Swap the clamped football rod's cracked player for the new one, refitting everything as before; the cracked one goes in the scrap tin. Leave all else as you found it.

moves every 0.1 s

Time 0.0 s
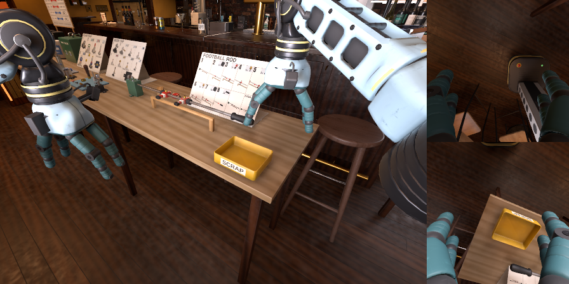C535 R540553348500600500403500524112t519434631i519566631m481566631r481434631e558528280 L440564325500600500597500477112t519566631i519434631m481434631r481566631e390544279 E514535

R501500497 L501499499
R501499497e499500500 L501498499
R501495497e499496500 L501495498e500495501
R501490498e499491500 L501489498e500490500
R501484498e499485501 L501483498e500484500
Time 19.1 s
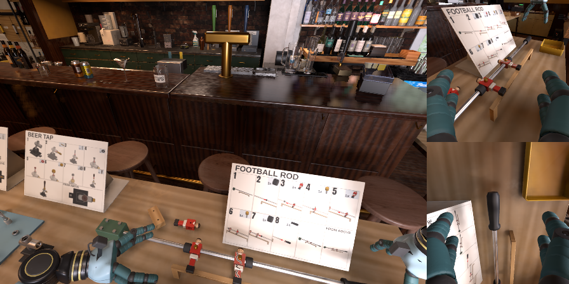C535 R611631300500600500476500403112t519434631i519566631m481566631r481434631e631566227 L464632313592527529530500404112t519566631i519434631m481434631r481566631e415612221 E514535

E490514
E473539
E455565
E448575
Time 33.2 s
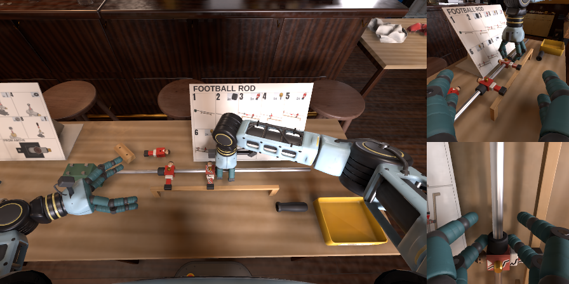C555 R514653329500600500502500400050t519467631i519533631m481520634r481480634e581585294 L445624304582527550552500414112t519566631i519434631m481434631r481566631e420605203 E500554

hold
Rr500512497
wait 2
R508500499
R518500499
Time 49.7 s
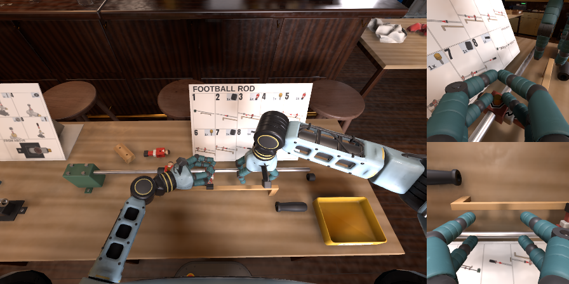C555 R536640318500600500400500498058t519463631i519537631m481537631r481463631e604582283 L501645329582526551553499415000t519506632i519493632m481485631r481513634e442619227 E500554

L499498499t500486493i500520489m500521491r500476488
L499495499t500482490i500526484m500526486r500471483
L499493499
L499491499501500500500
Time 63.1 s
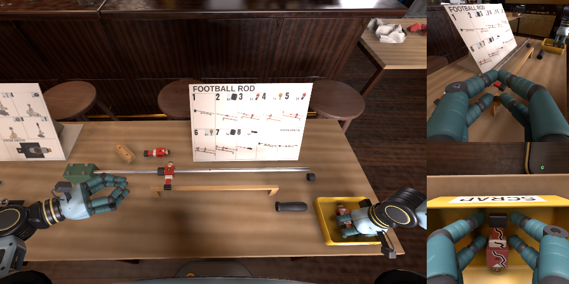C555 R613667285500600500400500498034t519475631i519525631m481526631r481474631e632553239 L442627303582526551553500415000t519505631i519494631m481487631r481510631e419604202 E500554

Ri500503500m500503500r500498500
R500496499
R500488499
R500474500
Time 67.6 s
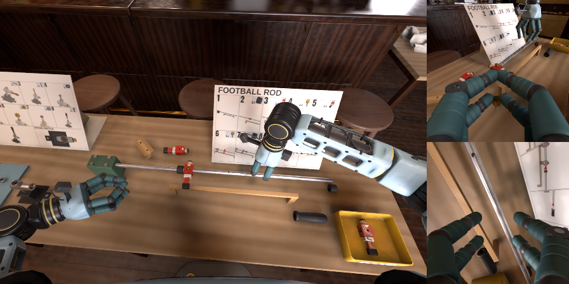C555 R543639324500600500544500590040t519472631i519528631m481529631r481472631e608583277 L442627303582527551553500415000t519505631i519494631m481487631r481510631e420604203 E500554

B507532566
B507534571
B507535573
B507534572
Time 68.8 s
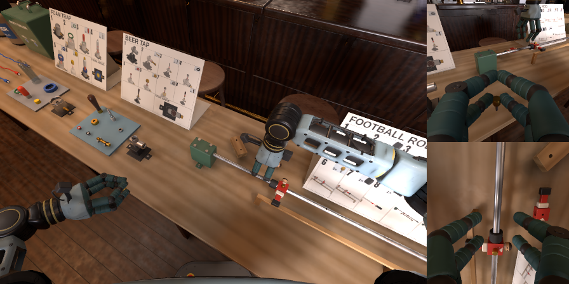C555 R544639323500600500544500590040t519472631i519528631m481529631r481472631e607583280 L443627303582526551553500415000t519505631i519494631m481487631r481510631e420604201 E500554

hold
hold
hold
hold
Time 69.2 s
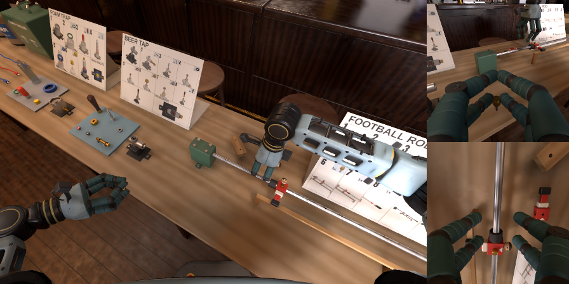C555 R544639323500600500544500590040t519472631i519528631m481529631r481472631e607583280 L442627303582526551553500415000t519505631i519494631m481487631r481510631e420604202 E500554

hold
hold
R502500505
R504500512
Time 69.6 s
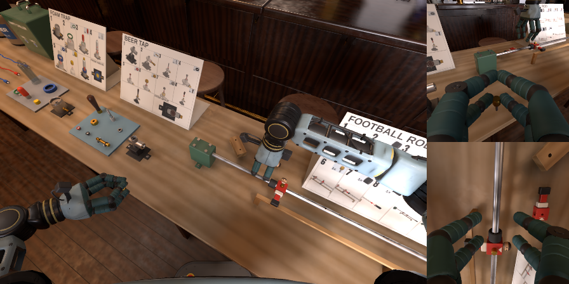C555 R544639324500600500544500590040t519472631i519528631m481529631r481472631e606583280 L442627303582526551553500415000t519505631i519494631m481487631r481510631e420604202 E500554

R507501525
R510502537
R513502546501499500500
R514502549
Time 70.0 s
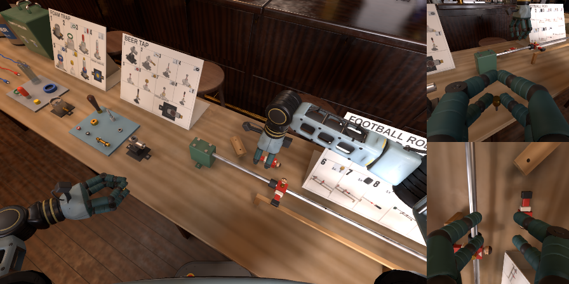C555 R547640337500600499544501590040t519472631i519528631m481529631r481472631e603582283 L442627303582526551553500415000t519505631i519494631m481487631r481510631e420604202 E500554

R513502544501499500500
R510501536
R508500526
R506500518
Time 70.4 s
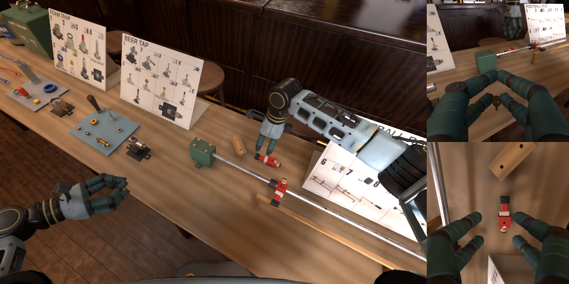C555 R550641348500600499543501590040t519472631i519528631m481529631r481472631e598581288 L442627303582526551553500415000t519505631i519494631m481487631r481510631e420604201 E500554

R504500512
R503500508
hold
hold
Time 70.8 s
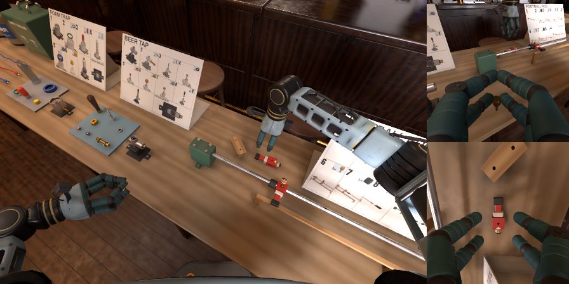C555 R551641351500600500543500590040t519472631i519528631m481529631r481472631e596581289 L442627303582526551553500415000t519505631i519494631m481487631r481510631e420604201 E500554

hold
hold
R501507499t500495500i500505500m500504500r500495500
R501517499
R501535499m500504500
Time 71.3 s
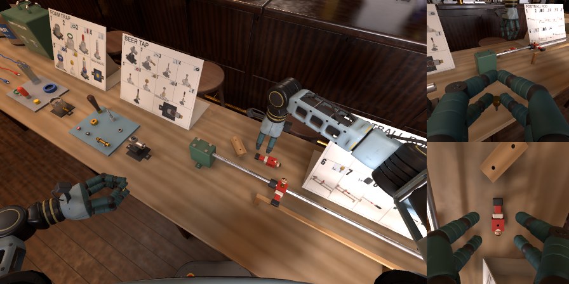C555 R551644352500600500543500590047t519468631i519531631m481531631r481468631e595581289 L442627303582526551553500415000t519505631i519494631m481487631r481510631e420604202 E500554

R502549498
R502554498e487515498
R502550498
R501539498
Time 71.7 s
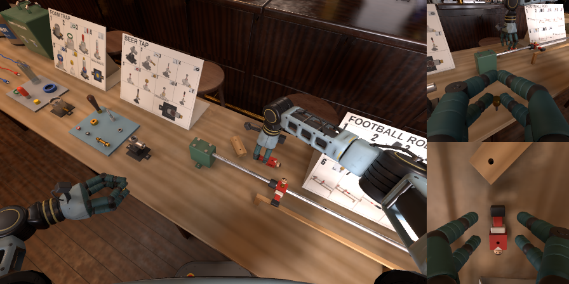C555 R552661351500600499543501590050t519467631i519533631m481532631r481467631e591586288 L442627303582526551553500415000t519505631i519494631m481487631r481510631e420604201 E500554

R501528499
R500518499
R501512499
R500506499
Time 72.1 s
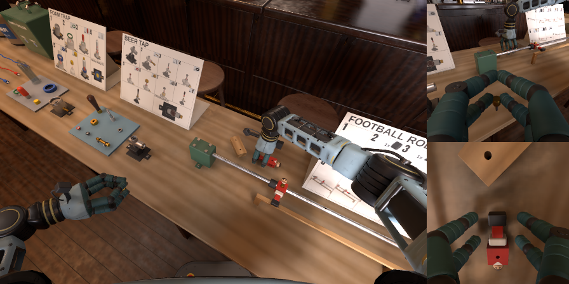C555 R552668351500600500543500590050t519467631i519533631m481533631r481467631e588589288 L442627303582526551553500415000t519505631i519494631m481487631r481510631e420604201 E500554

R500503499
hold
hold
hold
Rt500505500i500495500m500495500r500505500
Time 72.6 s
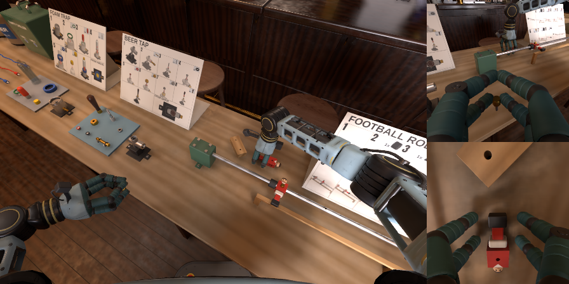C555 R552668351500600500543500590050t519467631i519533631m481533631r481467631e588589288 L442627303582526551553500415000t519505631i519494631m481487631r481510631e420604201 E500554

hold
Rt500505500i500495500m500495500
Rt500506500i500495500m500494500r500505500
Rt500506500i500495500m500494500r500505500
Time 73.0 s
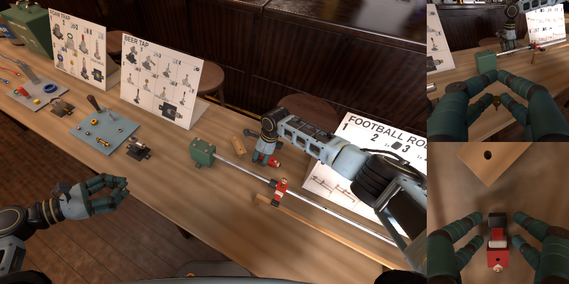C555 R552668351500600500543500590037t519474631i519527631m481527631r481472631e588589288 L442627303582526551553500415000t519505631i519494631m481487631r481510631e420604201 E500554

Rt500506500i500495500m500494500r500505500
Rt500506500i500495500m500494500r500505500
Rt500506500i500495500m500494500r500505500
Rt500506500i500495500m500494500r500505500
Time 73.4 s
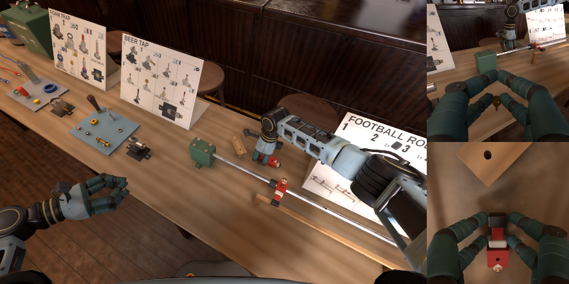C555 R552668351500600500543500590024t519481631i519522631m481520631r481478631e588589288 L442627303582526551553500415000t519505631i519494631m481487631r481510631e420604201 E500554

Rt500506500i500495500m500494500r500505500
Rt500503500i500495500m500499500r500502500
Rt500505498i500493498m500492497r500507498
R500498499t500513494i500481492m500480491r500519492
R500492499t500520490i500470485m500469484r500530486
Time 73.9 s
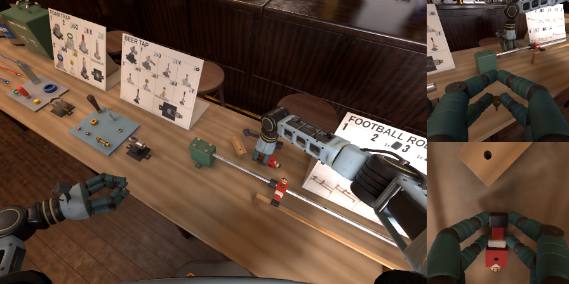C555 R552668351500600500543500590019t519484631i519519631m481518631r481480631e588589288 L442627303582526551553500415000t519505631i519494631m481487631r481510631e420604201 E500554

R501483499t500521490i500469484m500468483r500531485
R501468499r500530485
R501453499
R500441498500498500500t500519491
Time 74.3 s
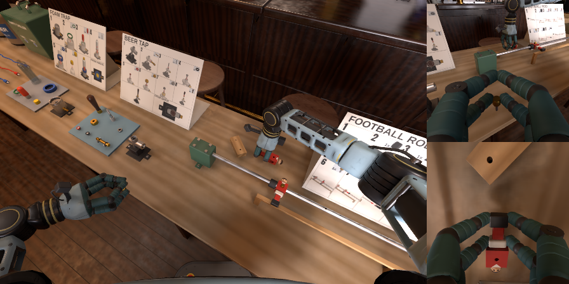C555 R552659351500600500543500590018t519485630i519519631m481517631r481481630e592586288 L442627303582526551553500415000t519505631i519494631m481487631r481510631e420604201 E500554

R500437496500495500500e518478503
R498446491500484500500e516480503
R495460486499473500500e514484500
R493477480499461500500e512490498
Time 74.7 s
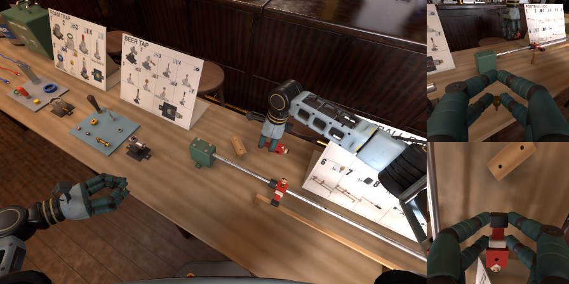C555 R551642349500600501530499595018t519485630i519519631m481517631r481481630e598580288 L442627303582526551553500415000t519505631i519494631m481487631r481510631e420604202 E500554

R492489476499452500500e511493496
R491496473499447500500
R490499473499446500500
R491500473499446499500
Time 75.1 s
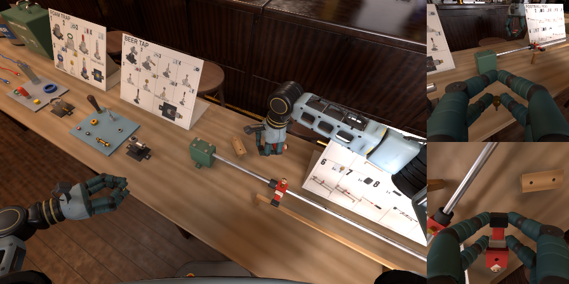C555 R549639343500600501481499598018t519485630i519519631m481517631r481481630e602578286 L442627303582526551553500415000t519505631i519494631m481487631r481510631e420604202 E500554

R490500473500446500500
R491500473500445500500
R491500473499446500500
R491500474499447500500e506493499
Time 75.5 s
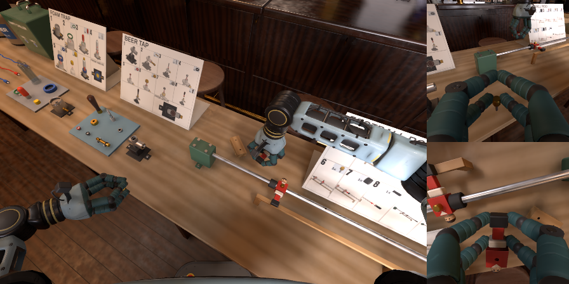C555 R545639334500600501427499568018t519485630i519519631m481517631r481481630e605578285 L442627303582526551553500415000t519505631i519494631m481487631r481510631e420604202 E500554

R491499475499450500500
R492499479500458500500
R494499483500466500500
R496499488500476500500
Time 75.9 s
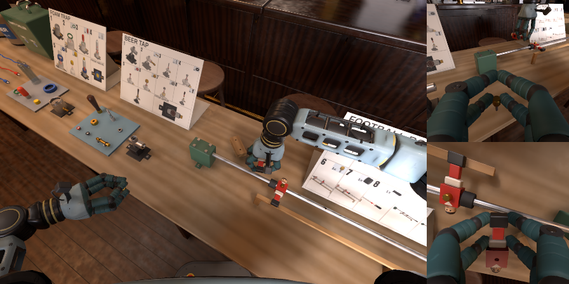C555 R542639326500600501401500516018t519485630i519519631m481517631r481481630e607576284 L442627303582526551553500415000t519505631i519494631m481487631r481510631e420604202 E500554

R498500491499483500500
R498500494499489500500
R499500496500493500500
hold
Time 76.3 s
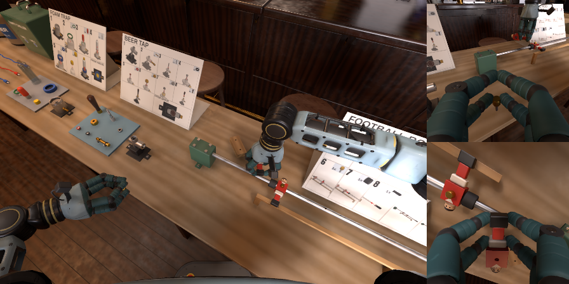C555 R541639324500600500400500499018t519485630i519519631m481517631r481481630e607575284 L442627303582526551553500415000t519505631i519494631m481487631r481510631e420604202 E500554

R500499498
hold
hold
hold
B500498497
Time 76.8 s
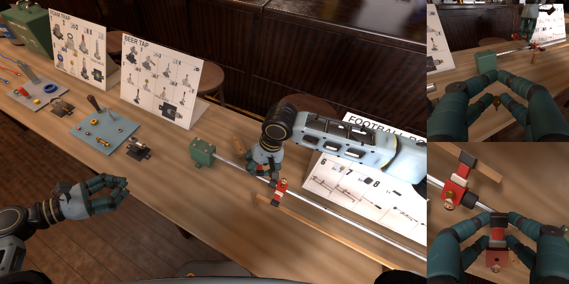C555 R541639323500600500400500498018t519485630i519519631m481517631r481481630e607575284 L442627303582526551553500415000t519505631i519494631m481487631r481510631e420604202 E500554

B498493487
B496487472
Ri500469483 B494480458
B492474447
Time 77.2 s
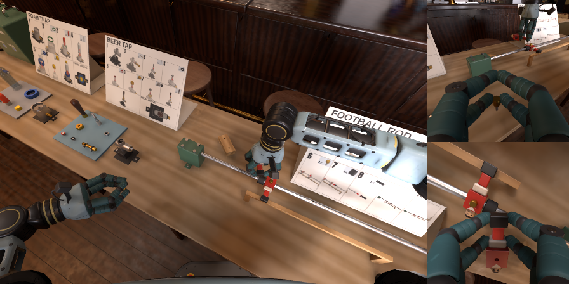C555 R542639323500600500400500498018t519485630i519519631m481517631r481481630e609575284 L443627302582526551553500415000t519505631i519494631m481487631r481510631e421604201 E500554

B490469438
B490466431
B489465428
B489465428
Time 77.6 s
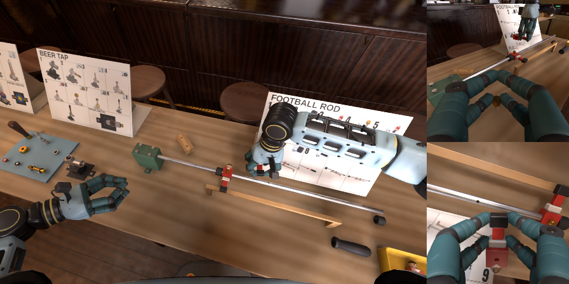C555 R541639323500600500400500498017t519485630i519518631m481517631r481481630e607575284 L442627302582526551553500415000t519505631i519494631m481487631r481510631e420604201 E500554

B489467432
B490470438
B492474447
B494480459
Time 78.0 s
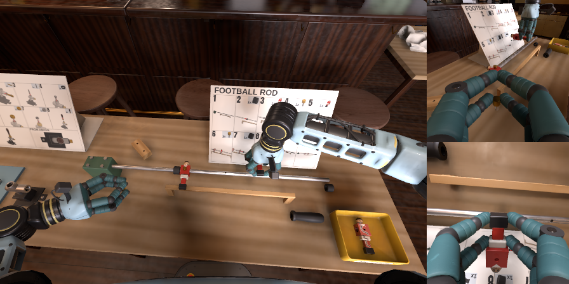C555 R541639323499600500400499498017t519485630i519518631m481517631r481481630e606575284 L442627303582526551553500415000t519505631i519494631m481487631r481510631e419604202 E500554

B496487473
B499494487
R497499499500500499500
hold
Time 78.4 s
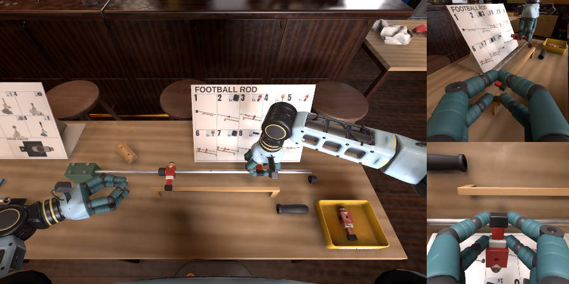C555 R541639324500600500400500498017t519485630i519518631m481517631r481481630e606576284 L442627303582526551553500415000t519505631i519494631m481487631r481510631e419604202 E500554

hold
hold
hold
hold
